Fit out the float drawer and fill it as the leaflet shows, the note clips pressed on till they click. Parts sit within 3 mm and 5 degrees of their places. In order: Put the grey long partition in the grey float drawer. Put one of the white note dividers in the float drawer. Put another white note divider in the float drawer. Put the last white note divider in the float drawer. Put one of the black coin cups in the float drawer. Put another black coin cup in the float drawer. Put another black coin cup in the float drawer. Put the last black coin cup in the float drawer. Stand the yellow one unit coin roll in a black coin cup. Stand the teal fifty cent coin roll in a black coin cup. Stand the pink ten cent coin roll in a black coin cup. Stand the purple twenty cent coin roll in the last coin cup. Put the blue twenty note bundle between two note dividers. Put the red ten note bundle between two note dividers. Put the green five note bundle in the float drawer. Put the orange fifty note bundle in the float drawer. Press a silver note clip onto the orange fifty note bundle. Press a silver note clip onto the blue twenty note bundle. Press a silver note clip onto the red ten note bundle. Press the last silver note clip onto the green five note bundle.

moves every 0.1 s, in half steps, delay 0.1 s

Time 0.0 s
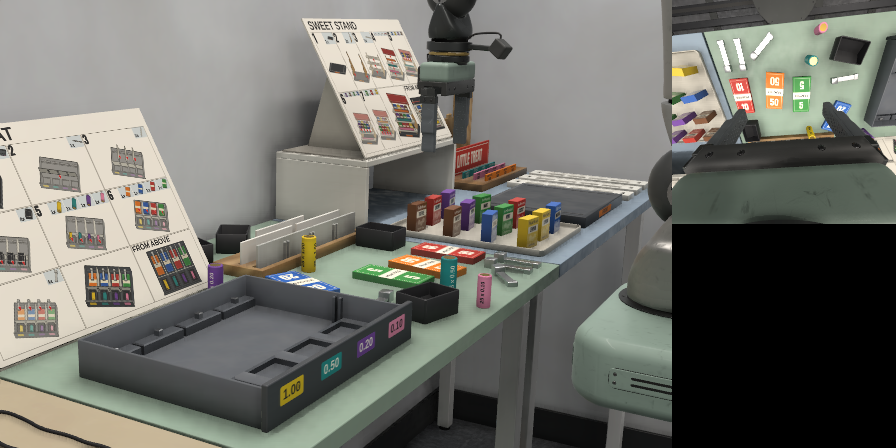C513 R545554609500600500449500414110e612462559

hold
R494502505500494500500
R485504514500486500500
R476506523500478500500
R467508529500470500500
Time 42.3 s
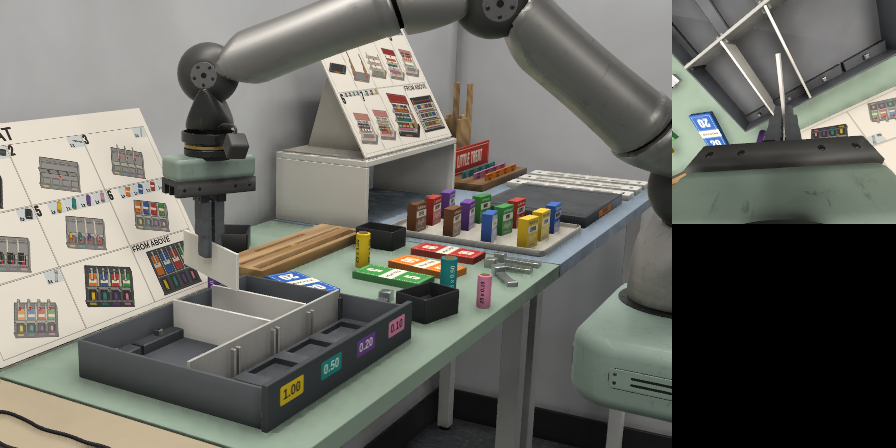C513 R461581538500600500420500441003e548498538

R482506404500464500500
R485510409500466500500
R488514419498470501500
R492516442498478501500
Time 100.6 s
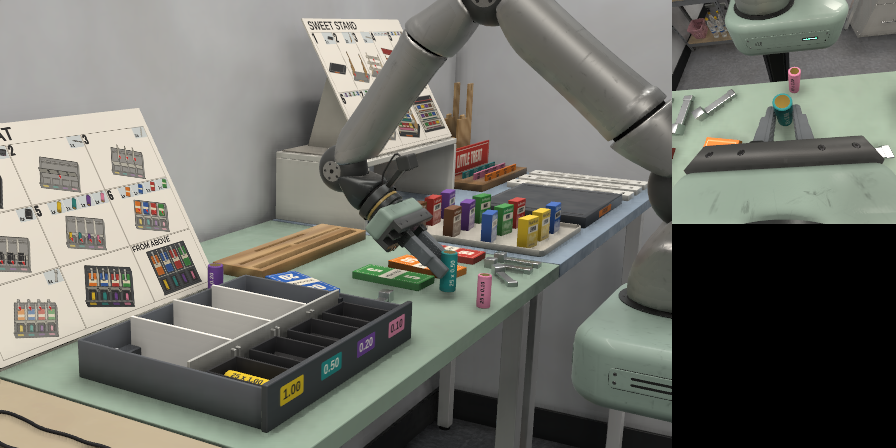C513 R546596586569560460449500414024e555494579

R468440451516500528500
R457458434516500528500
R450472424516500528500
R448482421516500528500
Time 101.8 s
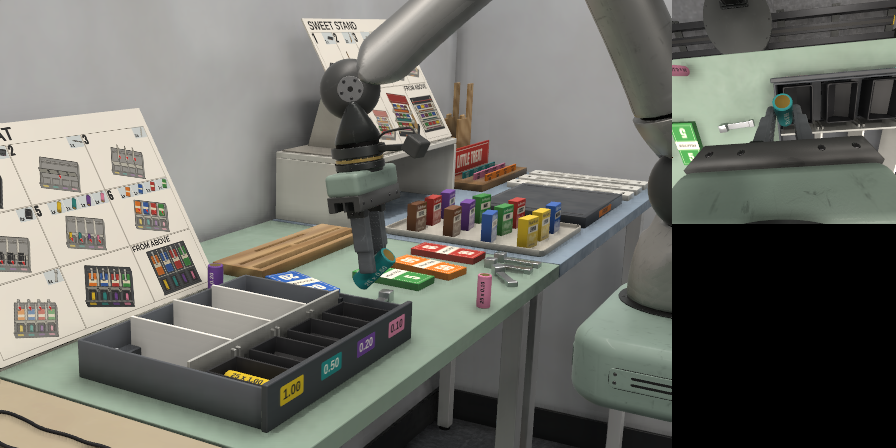C513 R513584537513599492450500413024e578472550

R444500416517500530500
R444502416517500530500
R445504418517500530500
R446504420517500530500
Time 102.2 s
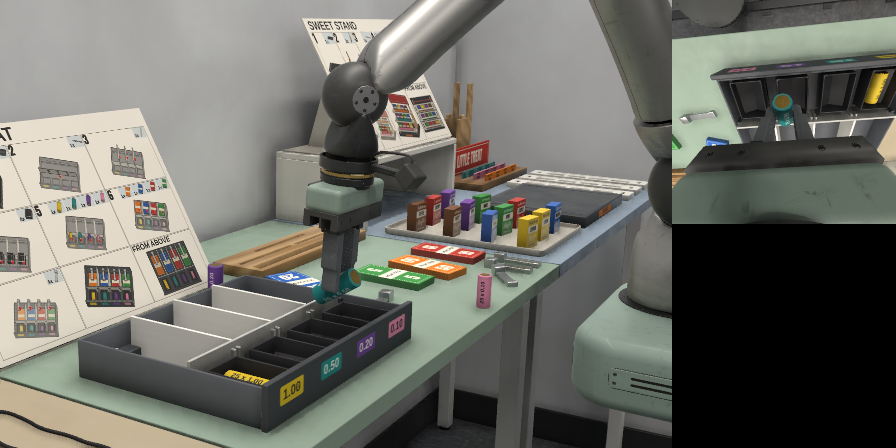C513 R501585518491599505450500414024e577474539

R449506427518500527500
R455510435514500524500e495526425
R467514456511500519500e497524439
R482516476509500514500
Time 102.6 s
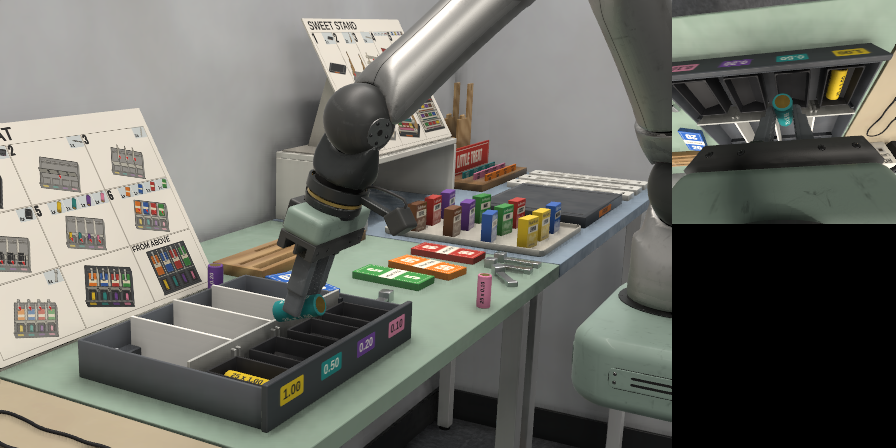C513 R491587502472595516450500413024e576479523

R491510491
hold
R499500503
hold
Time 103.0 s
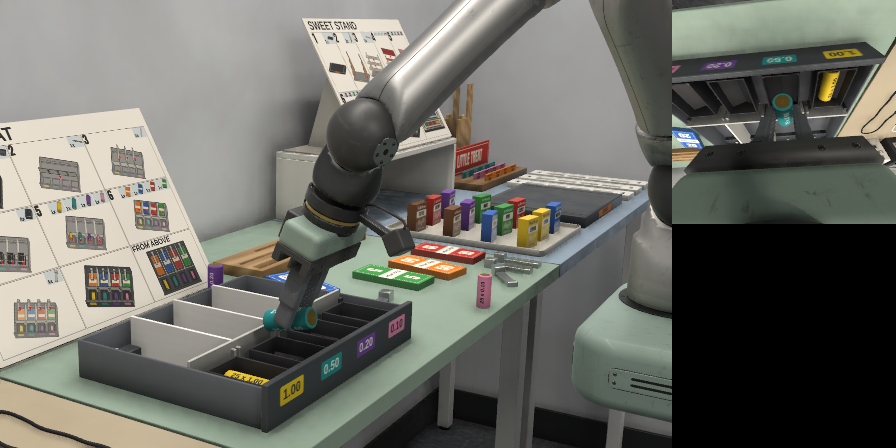C513 R489589500468593519450500414024e575481518

hold
hold
R500522500501500502500
R500542500
R500548500
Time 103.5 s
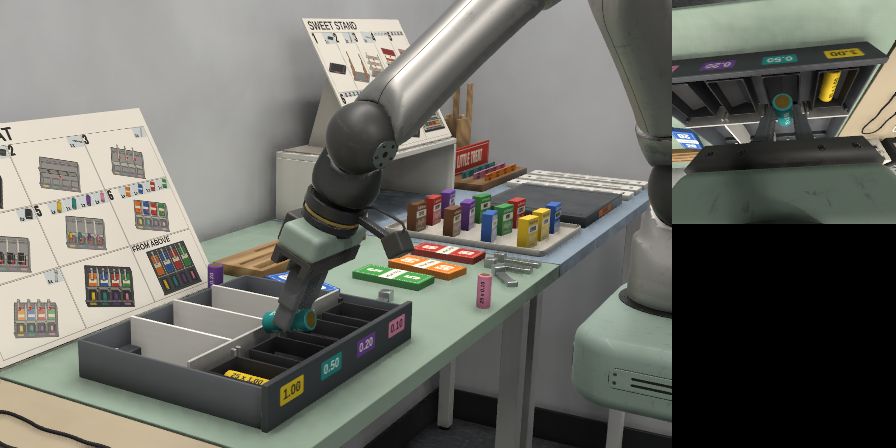C513 R489591500467593519450500414024e575482517

R501540502
R500526500
R500512500
hold
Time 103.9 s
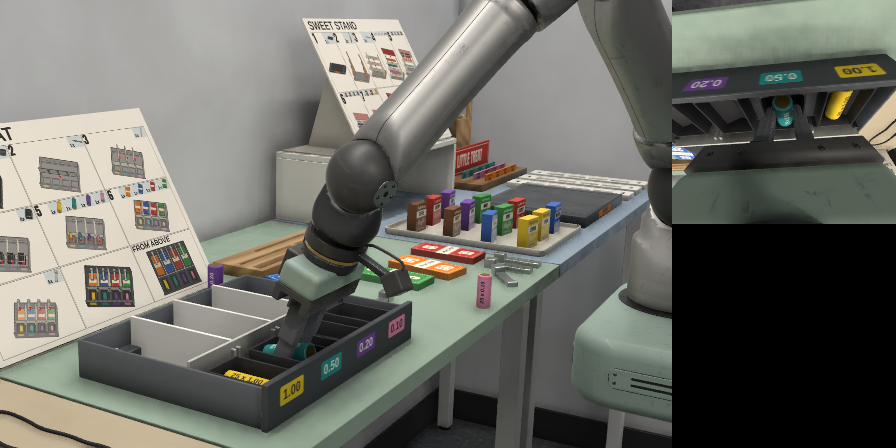C513 R489600500467593519450500413024e571486514

hold
hold
R500500500500500500514
R500500500500500500505
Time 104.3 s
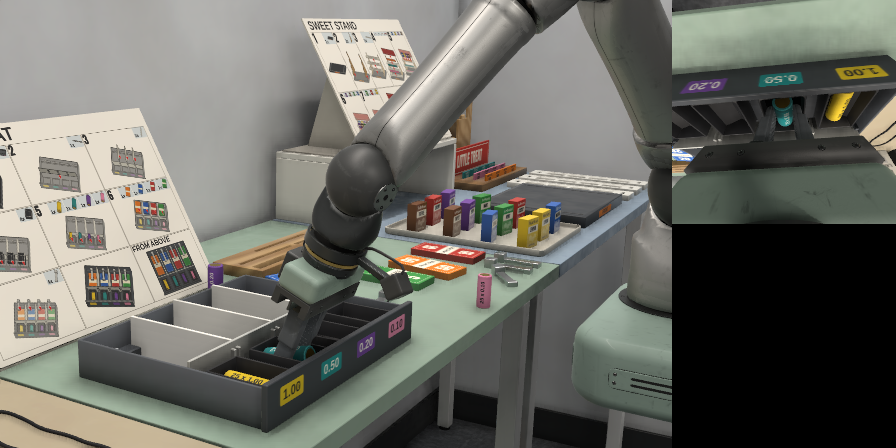C513 R489600500467593519450500413025e571486514

hold
hold
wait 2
R500488500
R500476500
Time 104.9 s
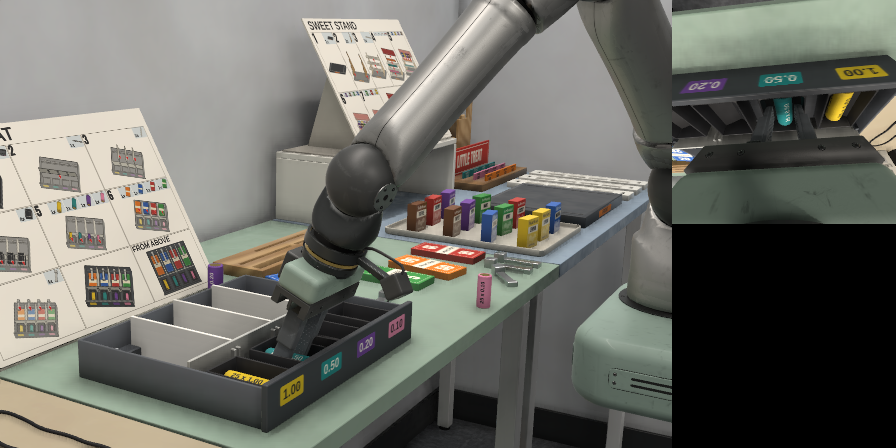C513 R489600500467593519450500413029e571486514

R500466500
R504464505499500498500
R521464521495500489500
R540470541488500479500
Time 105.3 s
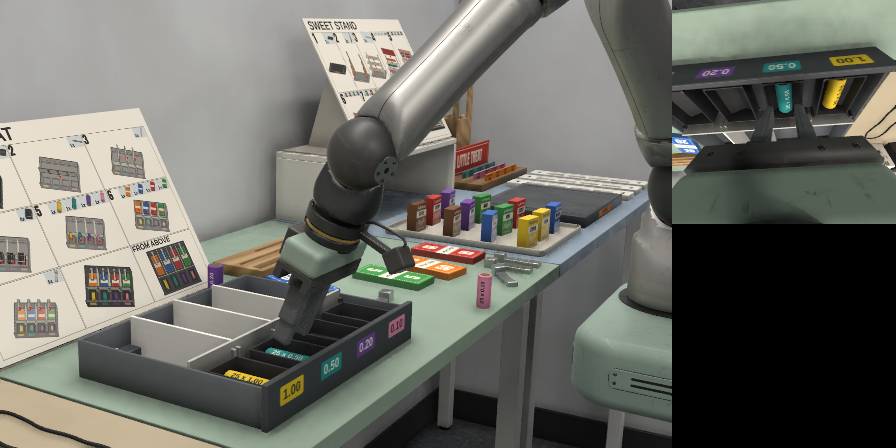C513 R490593501469593518450500413029e574483517

R552480557484500472500
R560488564483500470500
R563494565481500469500
R564498564481500469500
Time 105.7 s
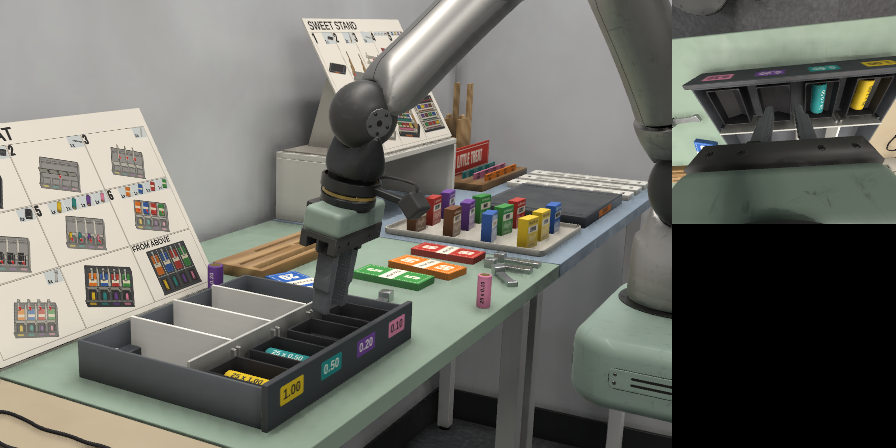C513 R502588514488599507450500413029e576476532

R563500565483500468500
R563500565483500468500
R564500567483500468500
R564500567483500470511
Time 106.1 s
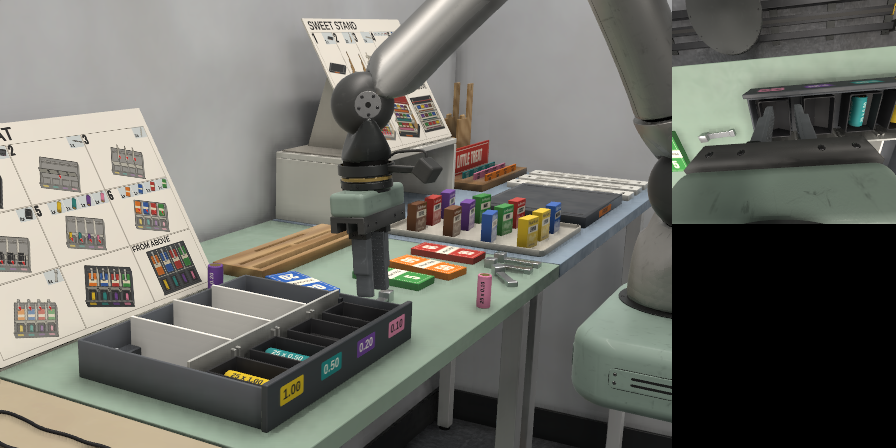C513 R516588528511599493450500414029e578473544

R564500567483500470500
R563500565483500468500
R563500565483500468500
R561498566483500470500
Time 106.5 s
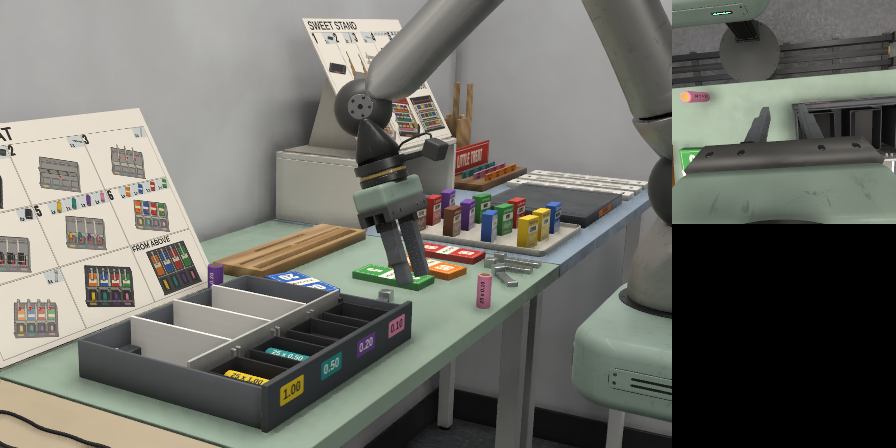C513 R530588543534592480450500414040e577473553

R561498566483500470500
R561498566483500470500
R561498566483500470500
R561500566483500470500
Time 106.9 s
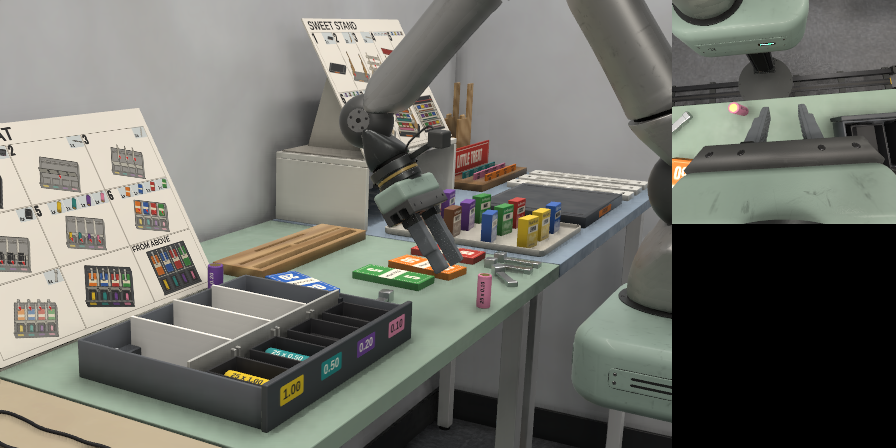C513 R544587558553579469449499414040e574475562

R556502562484500472500
R548502554486500476500
R535504541490498480500
R523508524494498487500
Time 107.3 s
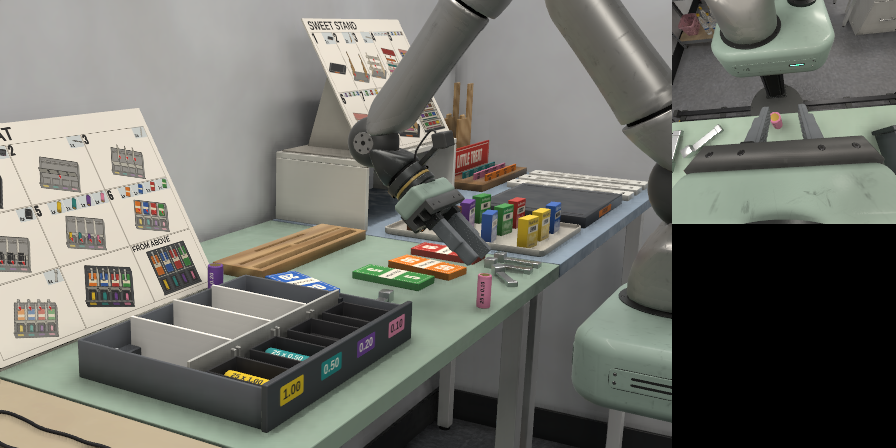C513 R555588571567563460449499414040e569480571

R511506510497500493500
R504502503
hold
hold
R498526501
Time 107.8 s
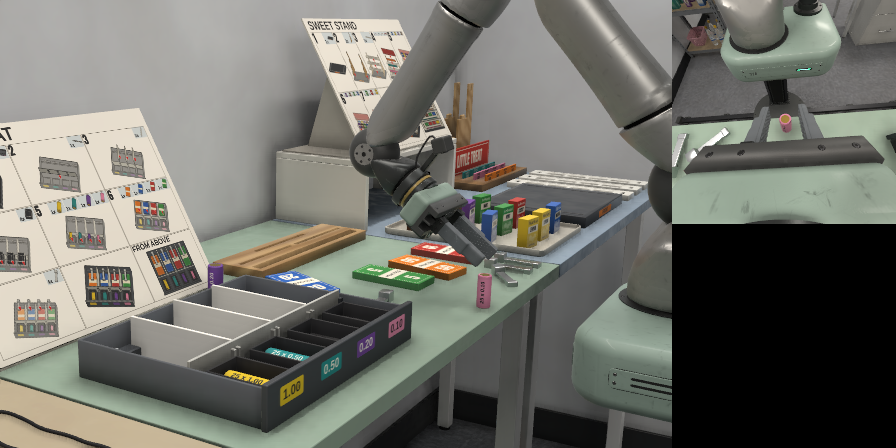C513 R558589573570559459449500414040e566482573

R498550501
R497554499
R499546498
R500530500
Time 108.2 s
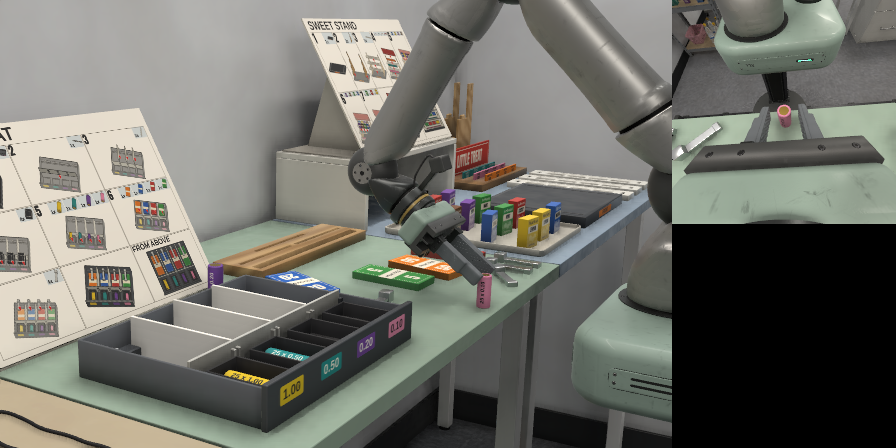C513 R557597573570558459449500414040e561487575

R500512500
hold
hold
R500500500500500500460
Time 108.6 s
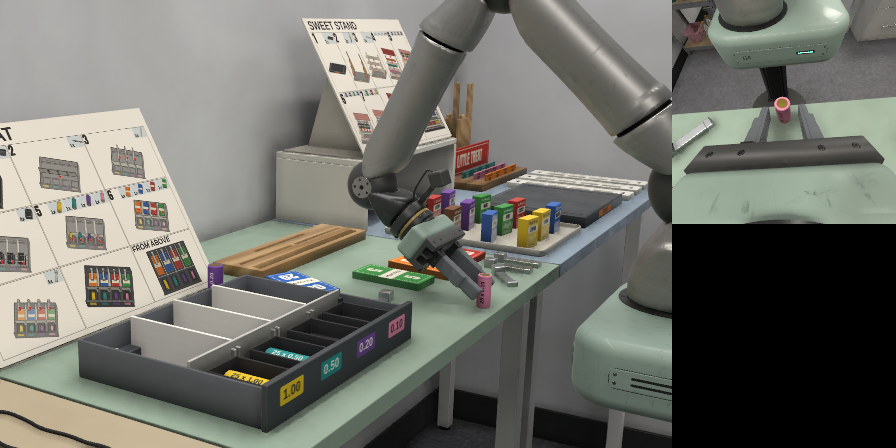C513 R557601573570559459449500414040e559489576

hold
hold
hold
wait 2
R500490500
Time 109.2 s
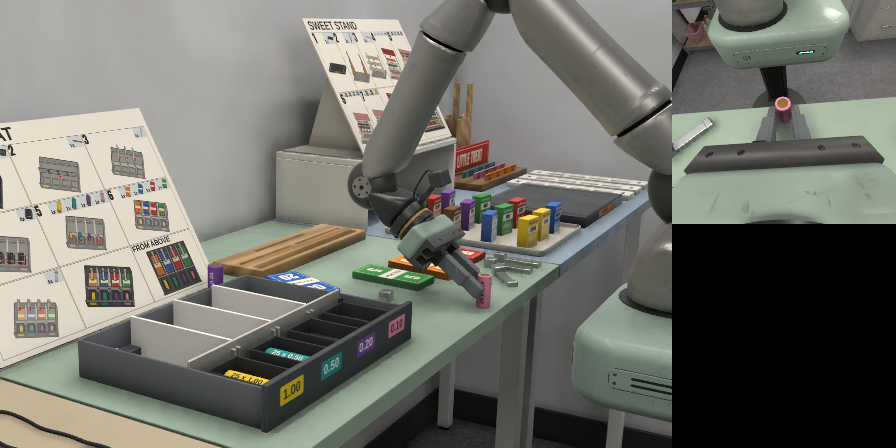C513 R557601573570559459449500414020e559489576

R500480500503500501500
R496466497508500512500
R488456494513500523500
R480454487515500526500
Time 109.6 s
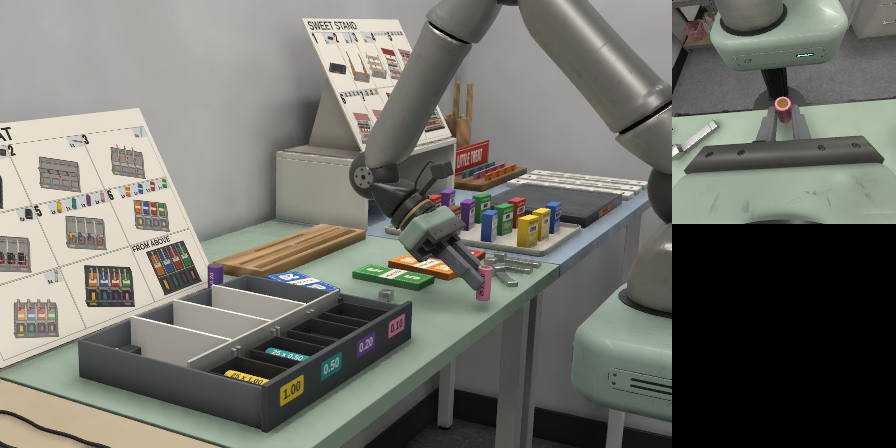C513 R557597573567562461449500414019e563485574

R470460479516500528500
R464468471517500530500
R458474465517500530500
R455482462518500527500
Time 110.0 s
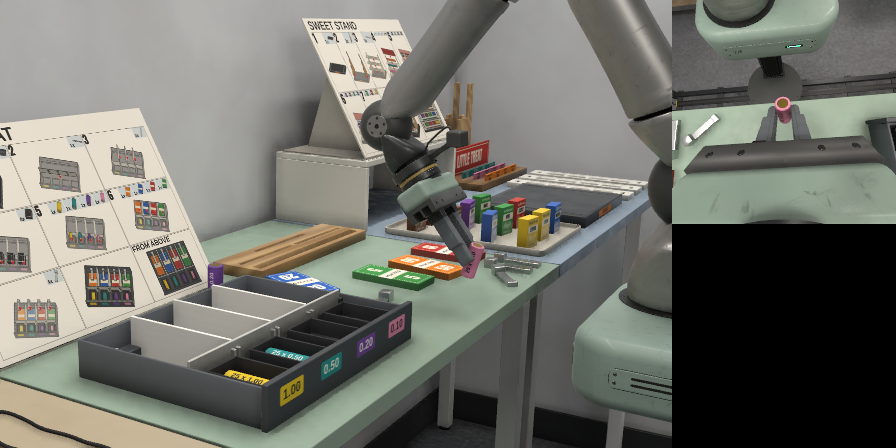C513 R551588568552580470449500414019e577474566

R453488463518500527500
R452494461517500530500
R452496461517500530500
R452498461517500530500
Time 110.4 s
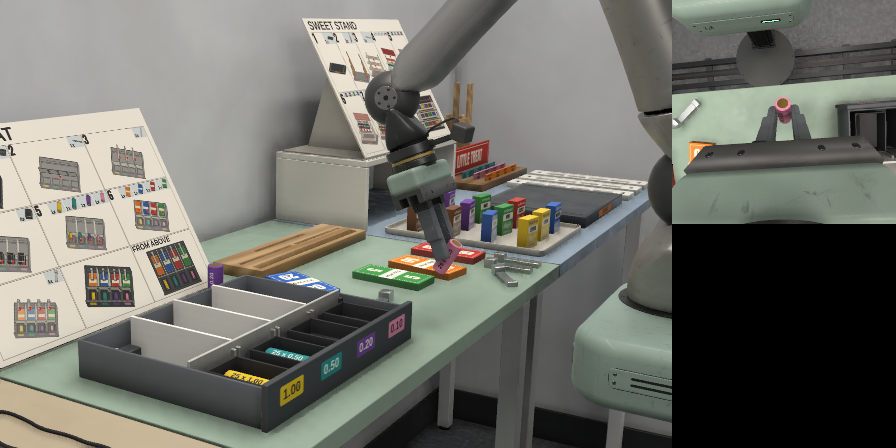C513 R540585560532593481449500414019e586469559

R450500460517500530500
R450500460517500530500
R450502460517500530500
R452502461517500530500
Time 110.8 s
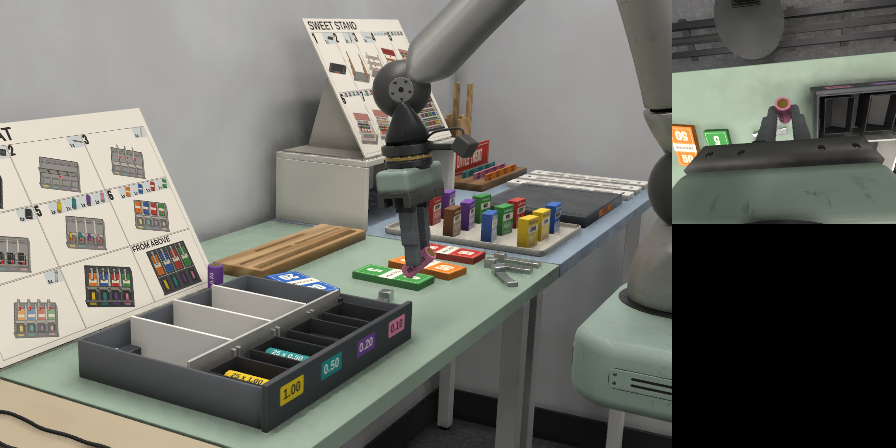C513 R529585551510599494449500414019e591467554

R452502461517500530500
R450504462517500530500
R450506462518500529500
R456508464516500528500
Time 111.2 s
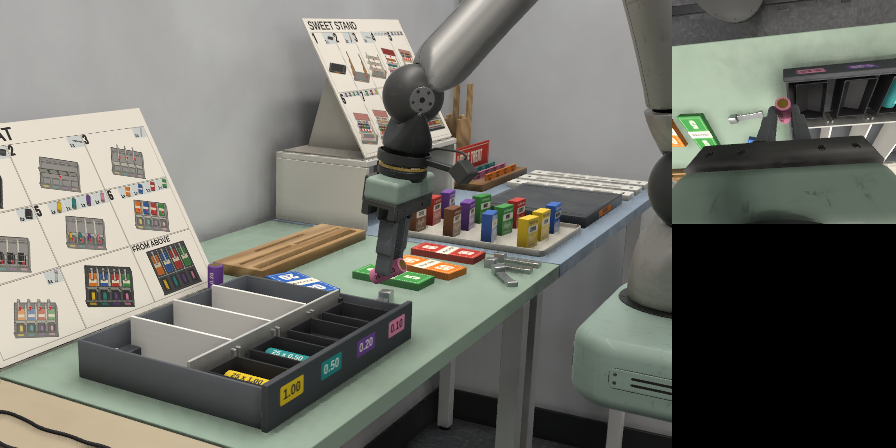C513 R518586542488599507449500414019e591467548

R463510469514500524500
R475512481511500517500
R486512489506500513500
R495508498
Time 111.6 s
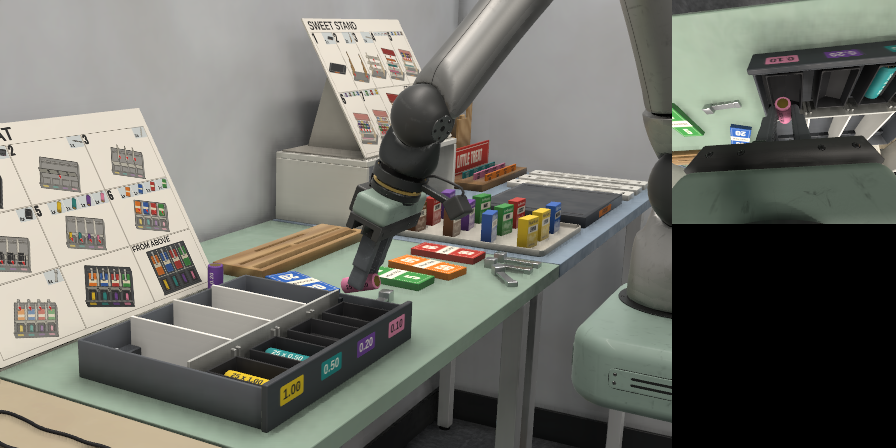C513 R510588535470594518449500414019e589468541

hold
hold
hold
R500522500
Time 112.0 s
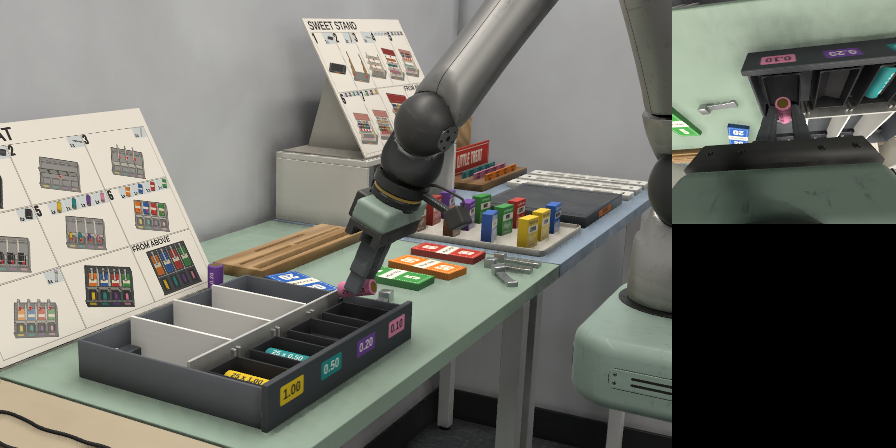C513 R509590535468593518449500414019e588469539

R500544500
R500548500502500499500
R502540499
R502528499
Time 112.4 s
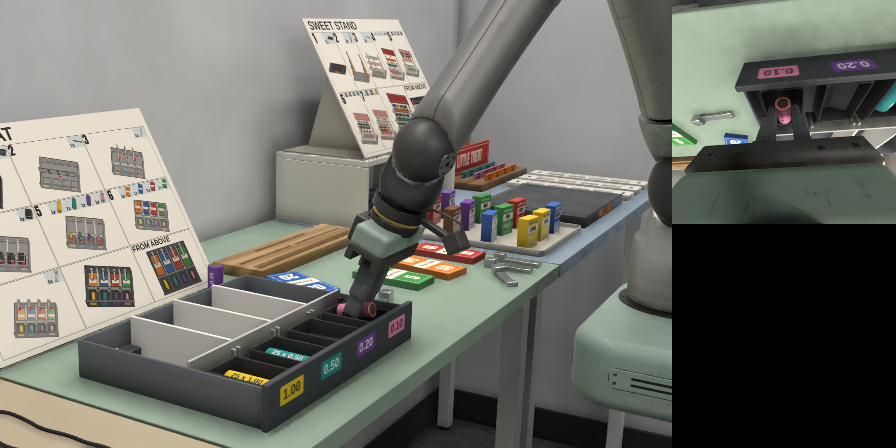C513 R509598535468593519449500414019e583472536

R500514500
hold
hold
hold
R500500500500500500514
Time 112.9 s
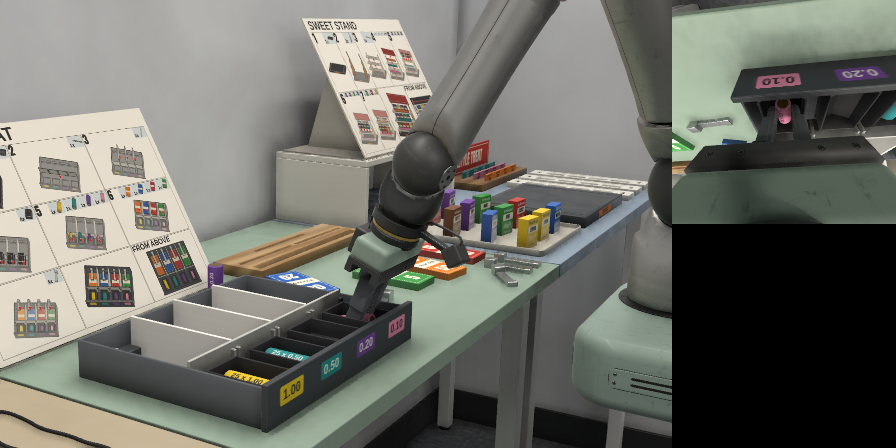C513 R509601535468593519449500414019e580473534

R500500500500500500504
hold
hold
hold
R500500500500500500493
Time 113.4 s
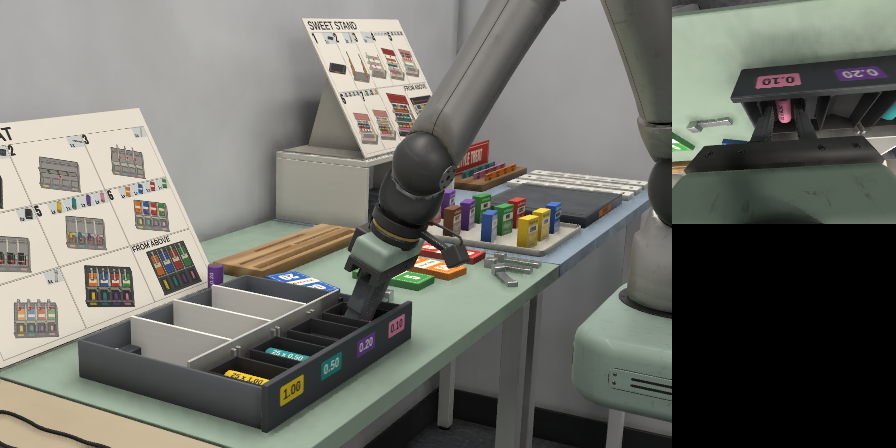C513 R509601535468593519449500414029e580473534

hold
hold
hold
hold
R500488500
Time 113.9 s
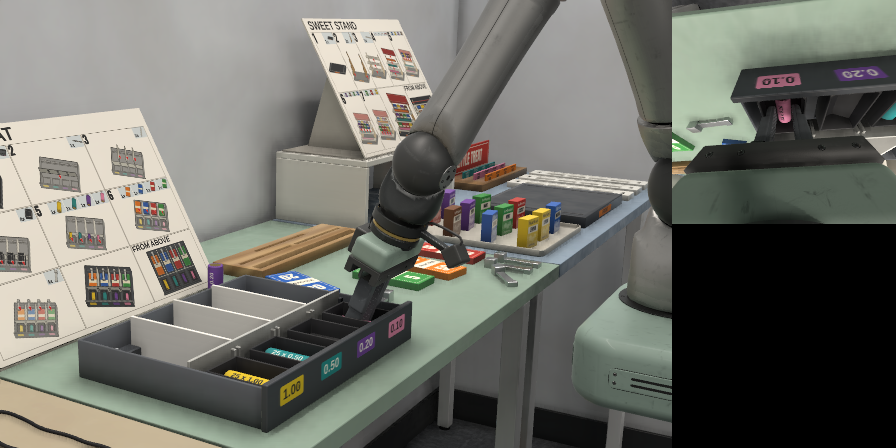C513 R509601535468593519449500414022e580473534

R500474500
R500466500
R500464500498502501500
R495468504491510500500
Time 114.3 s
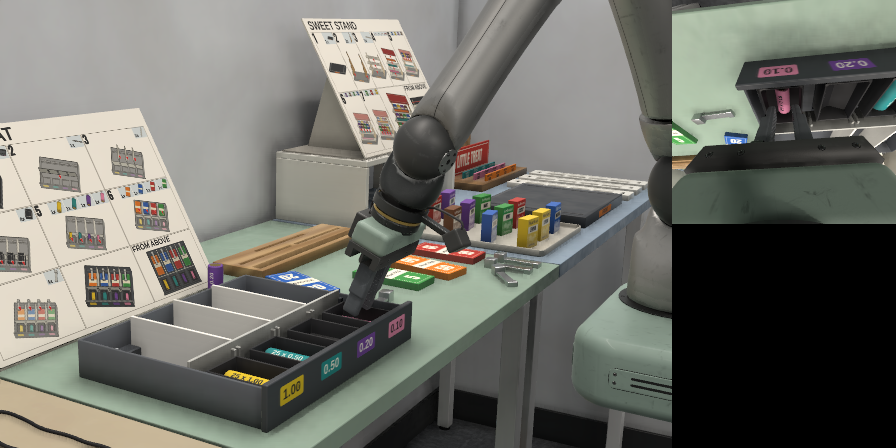C513 R509595535468593519449500414022e583471536

R488474508482518500500
R482482513479524502500
R479488517476526501500
R476492518476526501500
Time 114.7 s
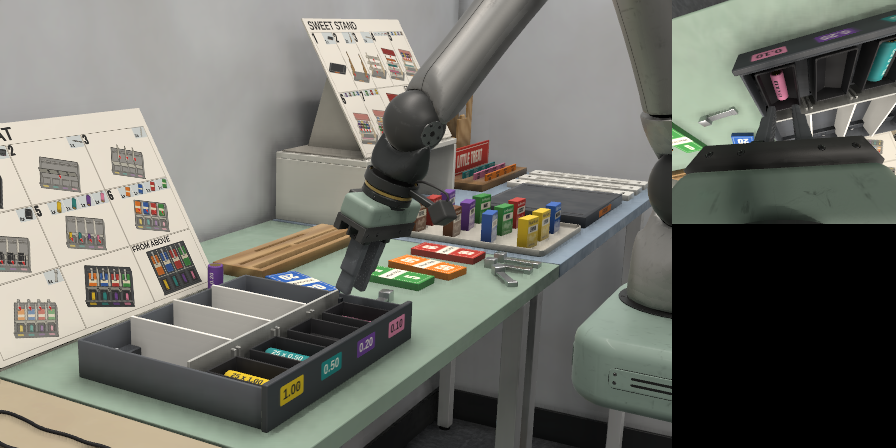C513 R506590537470595511437489423022e586469542

R475494521478526500500
R476494518478526500500
R474496519476526501500
R474496519476526501500
